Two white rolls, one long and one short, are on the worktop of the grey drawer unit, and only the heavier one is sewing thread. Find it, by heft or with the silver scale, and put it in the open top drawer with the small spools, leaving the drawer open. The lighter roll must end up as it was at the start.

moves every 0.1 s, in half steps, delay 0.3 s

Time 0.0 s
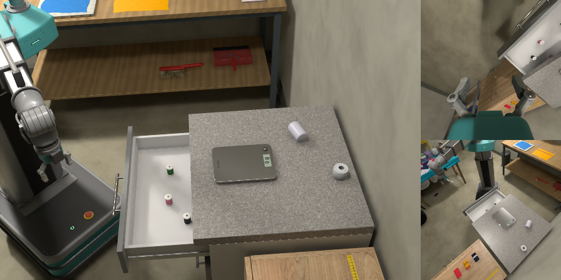C546 R377770483501600500568499574070e364721504

hold
R519500501496490499500
R549500502492474499500
R578498504485462499500
R597498505482452497500
R605496506481448499500
R607494507481448499500
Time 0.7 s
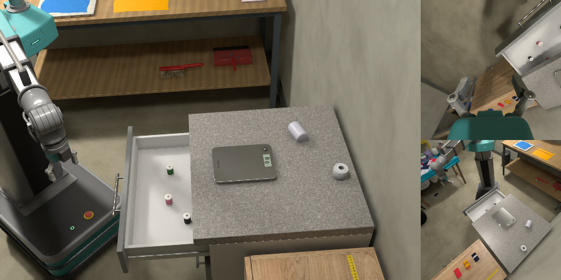C546 R387770484502600494554504584070e372721507

R606494509479448498500
R606494509479448498500
R606492509480450501500
R607490511480452501500
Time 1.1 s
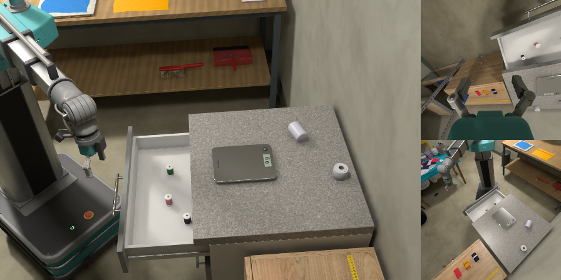C546 R411769485507598481517517597070e390721513

R606490513480454501500
R605488512478454502500
R606488513478454502500
R606488515478456500500
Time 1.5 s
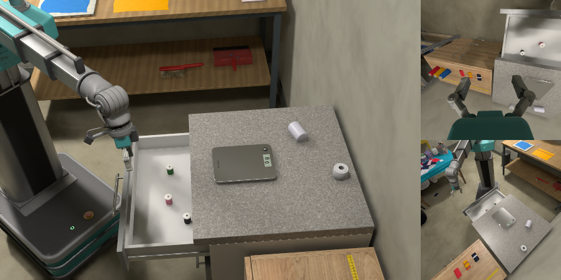C546 R432767487514595472485530594070e404721518

R603488516478458502500
R603486516478458502500
R607486518478458502500
R604484519477460504500
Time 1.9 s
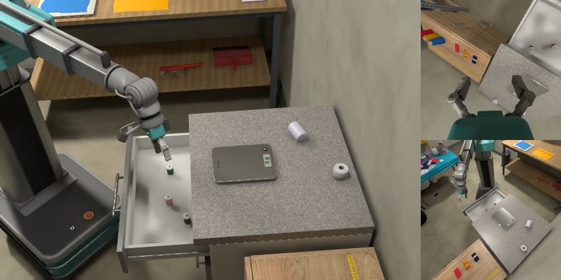C546 R458764491525589462451546574070e426721525

R604484521477462504500
R603482523477462504500
R603482523475462503500
R603482523475462503500
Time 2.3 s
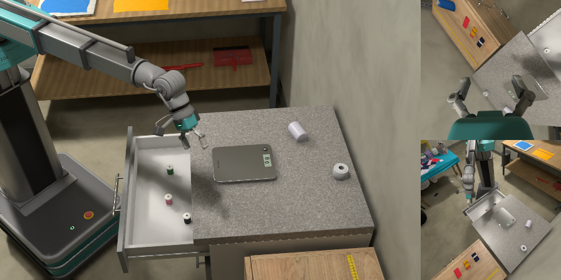C546 R482761495536582456430555546070e443721530

R604482525475464503500
R603480527473466504500
R602480529473466504500
R601478528473466504500
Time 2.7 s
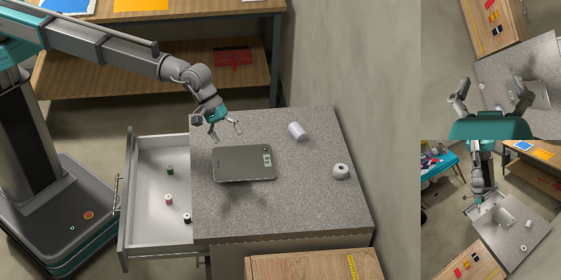C546 R505757500546575453420558513070e460721535

R601478528473466503500
R600478530473466504500
R601478533471468504500
R601478533469470503500
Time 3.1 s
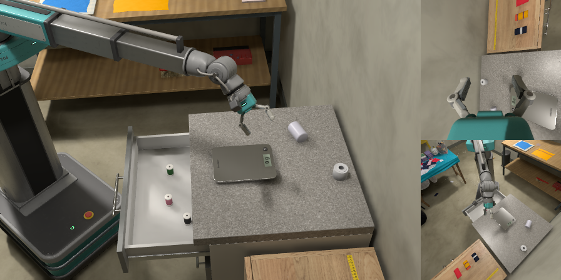C546 R528753507557566451419554479070e477721541

R601478533469470503500
R598476534469470503500
R598476536469472503500
R598476536469472503500
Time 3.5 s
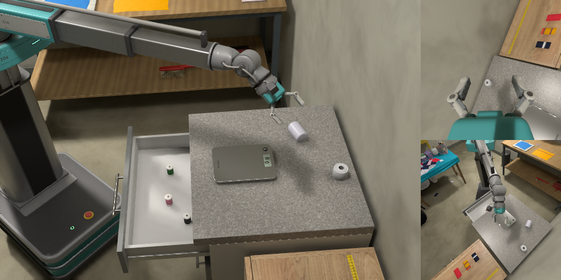C546 R550749514566557451426543449070e494721546

R599476538469472503500
R596476539468474500500
R596474539468476500500
R596474541467476502500
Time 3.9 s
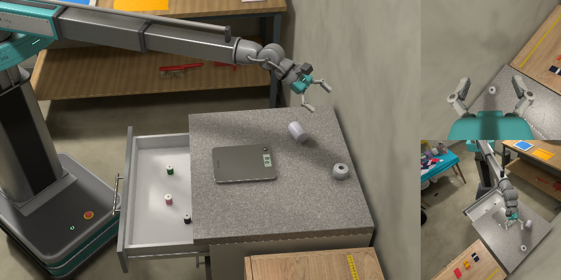C546 R570744521574548454437528428070e507721551

R583478534470480501500
R559484525478484500500
R532490517487490499500
R510494506
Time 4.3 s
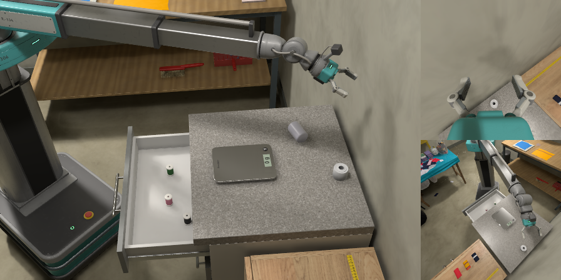C546 R591739530582538457451507413070e525721556

hold
hold
hold
hold
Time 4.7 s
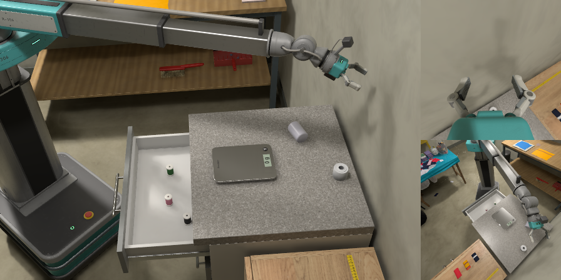C546 R597738533585534459456500410070e532721559

R500500500
R500506500e500506500
R500514500e500516500
R500522500e500522500
R500528500e500528500
R498534499e500536500
R500540500e500540500
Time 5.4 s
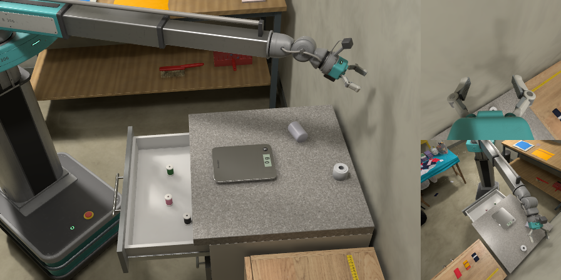C546 R598740533585534459456500410070e532724558

R500546500e502542501
R499554502e502542501
R499554502e502544501
R500550500e500542500
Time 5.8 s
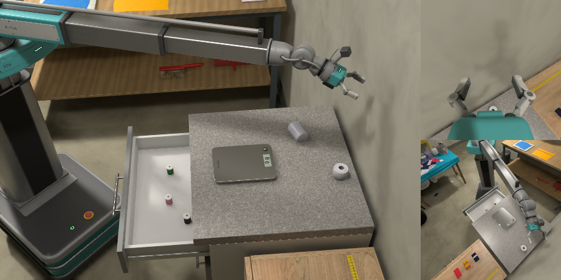C546 R598748532584534459456500410070e532732558

R498548499e500542500
R498550499e500542500
R500550500e500542500
R500548500e502542501
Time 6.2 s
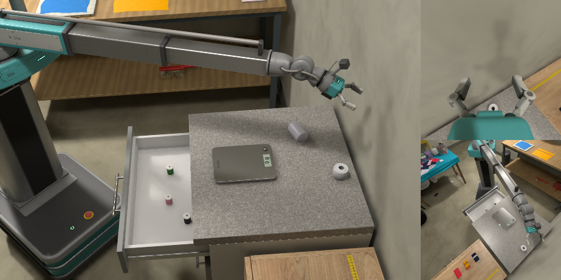C546 R598759533584536459456500410070e532742558

R500548500e500542500
R500548500e500542500
R500548500e500542500
R500548500e500542500
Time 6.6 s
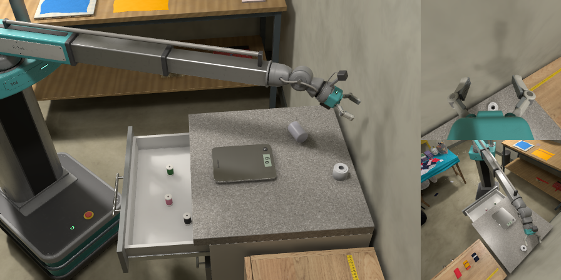C546 R597769533584536459456500410070e532752558

R498550499e500542500
R500550500e500542500
R500550500e500542500
R499550502e500542500
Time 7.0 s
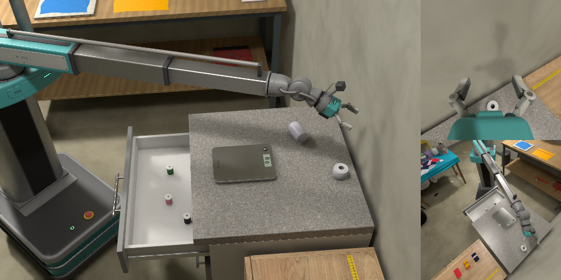C546 R598779533584536459456500410070e532762558

R499546502e499542502
R500546500e500542500
R500548500e500542500
R498552499e500542500
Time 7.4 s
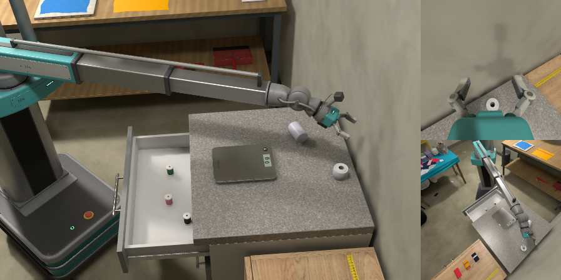C546 R597789533584536459456500410070e532772558

R498550499e500542500
R500548500e500542500
R500548500e502542501
R500548500e500542500
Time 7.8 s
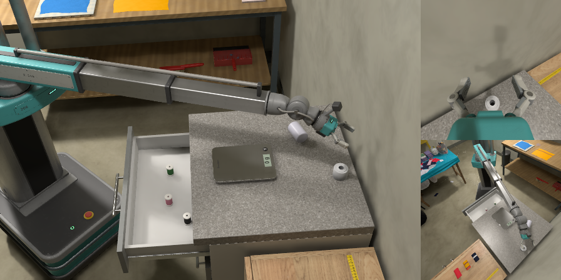C546 R597798533584536459456500410070e532780558

R500548500e500542500
R500550500e500542500
R500550500e500542500
R500548500e500542500
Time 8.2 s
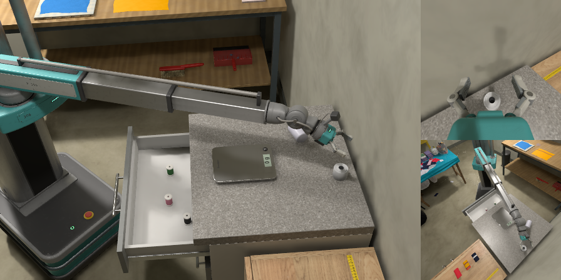C546 R597809532584536459456500410070e532792558

R499548502e500542500
R497546501e499542502
R500540500e497542501
R500532500e500538500
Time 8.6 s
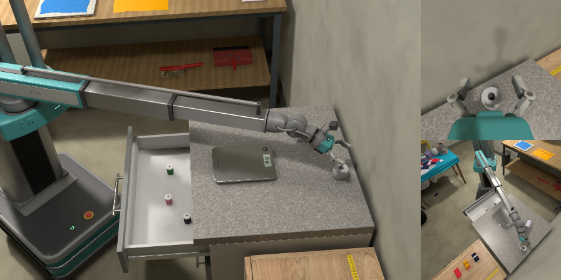C546 R598819532584536459456500410070e532802558

R500522500e500526500
R500512500e500516500
R500506500e500508500
hold
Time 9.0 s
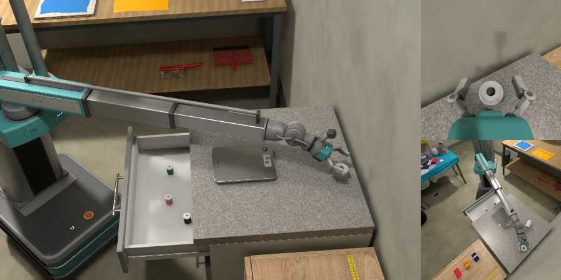C546 R598826533584535459456500410070e532809558

hold
R498500499
R500510500e500510500
R500526500e500528500
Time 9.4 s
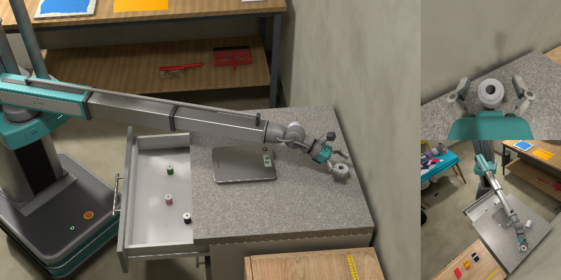C546 R598828533585534459456500410070e532811558

R500540500e500540500
R500542500e500542500
R500532500e500534500
R499516502e500518500
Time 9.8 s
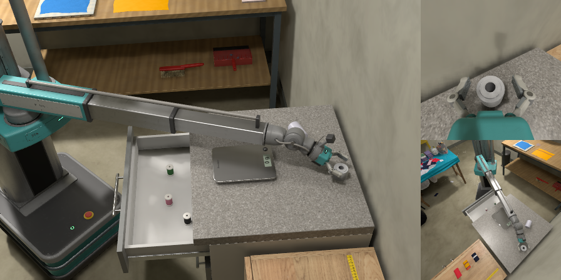C546 R597834532585534459456500410070e532817558

hold
hold
hold
hold
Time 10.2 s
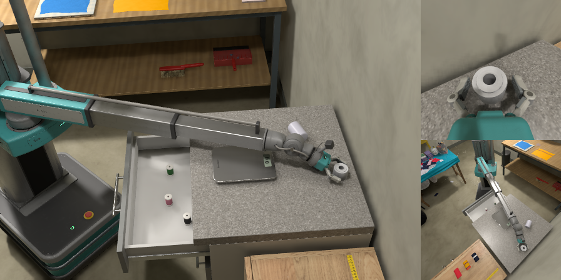C546 R597838533585534459456500410070e532821559

R500500500500500500474
hold
hold
hold
hold
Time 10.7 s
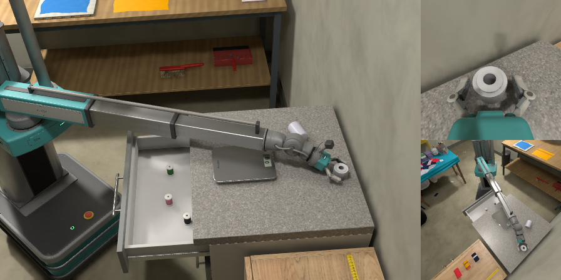C546 R597838533585534459456500410069e532821559

hold
hold
R500500500500500500495
hold
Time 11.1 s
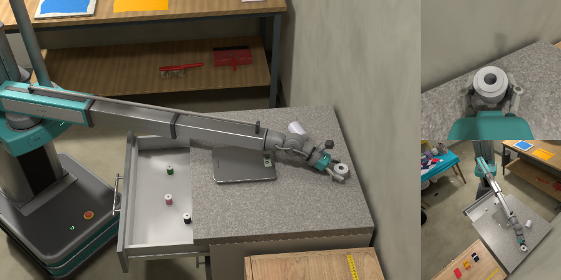C546 R597838533585534459456500410048e532821559

hold
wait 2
R500496500
R500488500e500488500
R500476500e500478500
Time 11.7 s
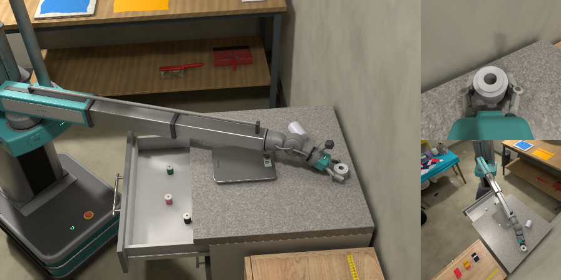C546 R597838533585535459456500410048e532821559

R498474499e500476500
R498484499
R500496500
hold
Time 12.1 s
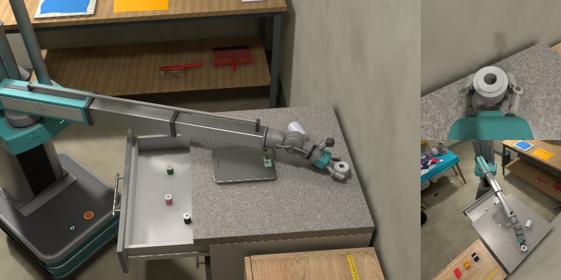C546 R597834533584534459456500410048e532817558

hold
hold
R467482507495500492500
R435468513491500484500
R411472519494500487500
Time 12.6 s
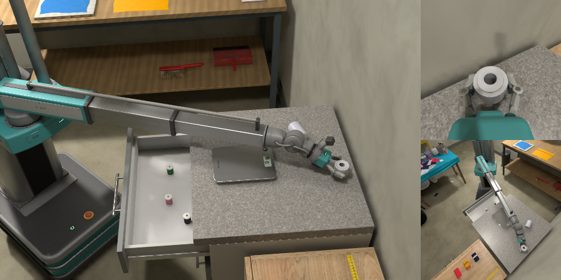C546 R597834533585534459456500410048e532817558

R404490521498500495500
R400496521
R400498521
R400500521
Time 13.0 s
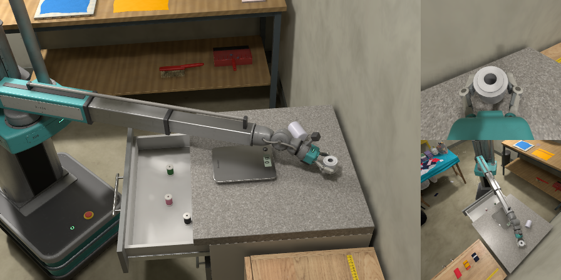C546 R585830535587526458456500410048e519817562

R400500521
R400498521
R401498522
R400500521
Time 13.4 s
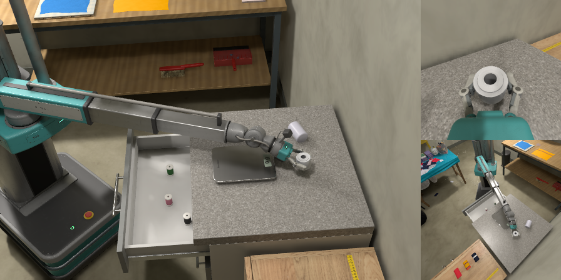C546 R560829540587525458456500410048e490817568

R400500521
R402500520
R404500521
R416506517502500505500
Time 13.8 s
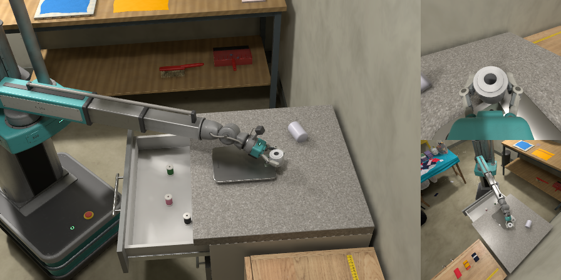C546 R540829545587525458456500410048e474817572

R436514512503500508500
R461520506505502510500
R479522505506502513500
hold
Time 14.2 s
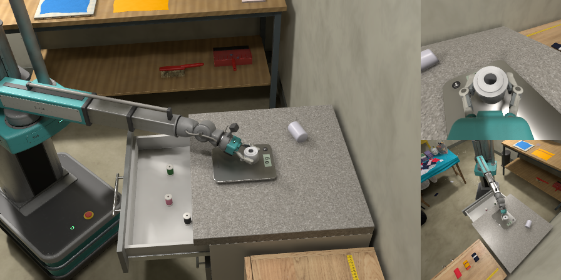C546 R518830549587527458457500410048e450817577

hold
R500502500
hold
R500500500500500500515
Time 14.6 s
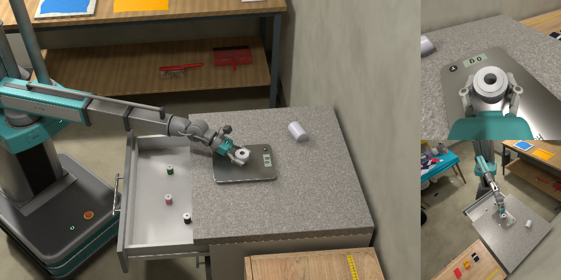C546 R514833550584533458456500410048e448817578

hold
hold
hold
hold
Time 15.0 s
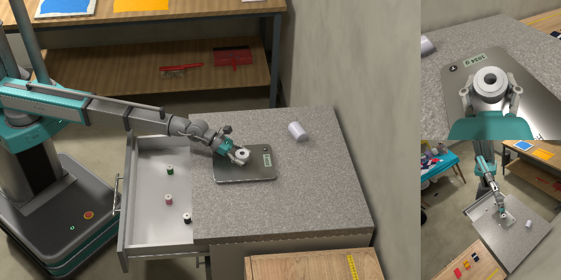C546 R514834550584534459456500410049e448817578

hold
hold
R500500500
hold
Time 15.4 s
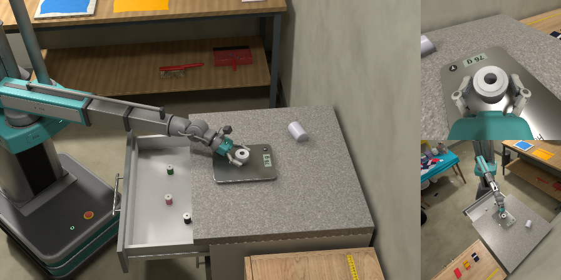C546 R514834550584534458456500410063e448817578

hold
hold
hold
R500500500500500500481
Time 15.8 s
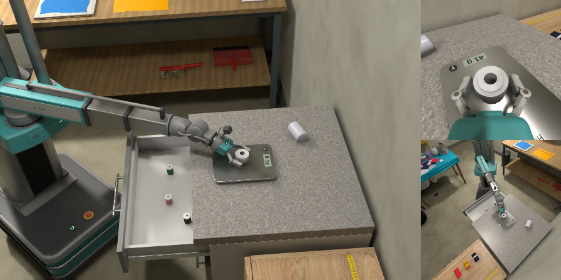C546 R514834550584534458456500410063e448817578

hold
hold
hold
hold
hold
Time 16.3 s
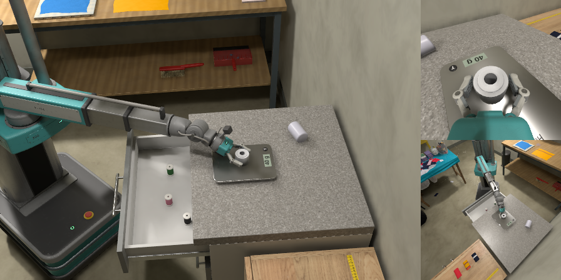C546 R514834550584534458456500410058e448817578

R507492498499500497500
R521480495495500490495
R547476490494500487500
R574484486495498490500
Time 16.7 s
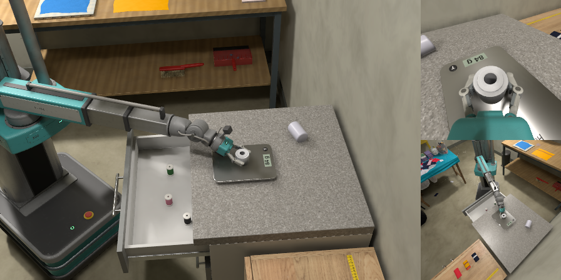C546 R514834550584534458456500410048e448817578

R591492481
R596496479
R598498480
R597500482
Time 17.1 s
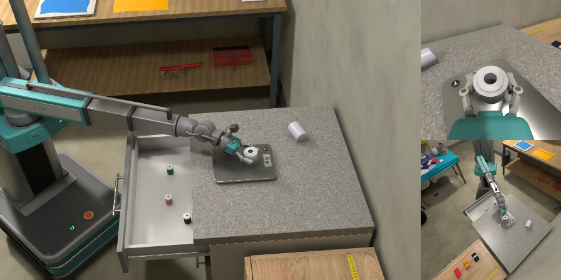C546 R526830548587526458457500410048e462817574

R597500482
R595498481
R595498481
R597500482
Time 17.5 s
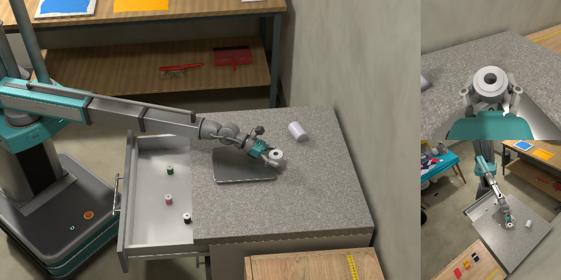C546 R545830544587526458457500410048e479817571

R597500482
R596500479
R595502481500500500500
R593506480501500503500
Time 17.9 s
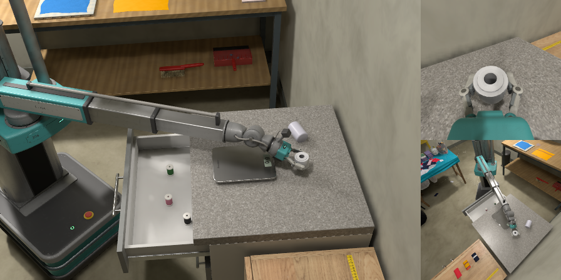C546 R570830539587526458457500410048e506817565

R579512483503500508500
R559518486506500513500
R534518494505500510500
R513508499502500505500
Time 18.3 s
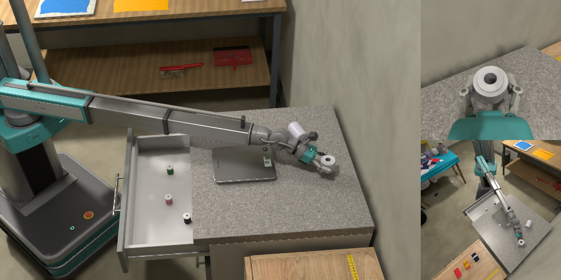C546 R589831535587527458456500410048e522817561

hold
hold
hold
R500504500
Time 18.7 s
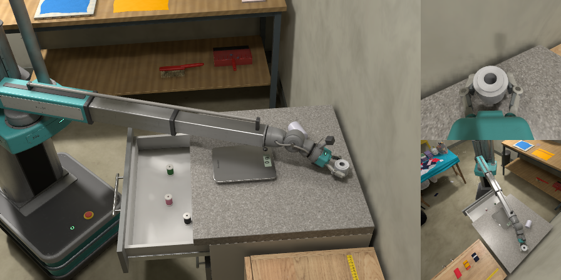C546 R598834533585534459456500410048e532817559

R500514500e501516498
R500524500e501524498
R500524500e500524500
hold
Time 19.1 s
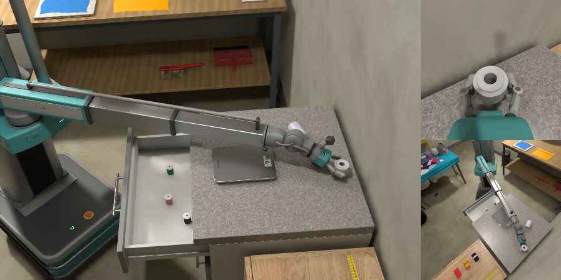C546 R598834533585534459456500410048e532817559

hold
hold
hold
R500500500500500500522
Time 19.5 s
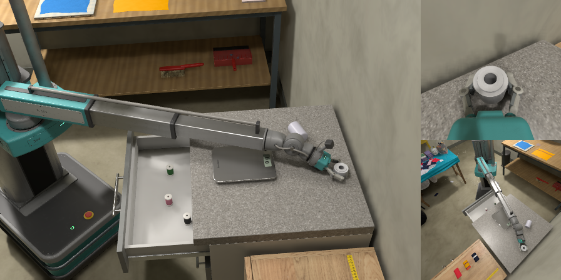C546 R598838533585534459456500410048e532822559

hold
hold
hold
hold
hold
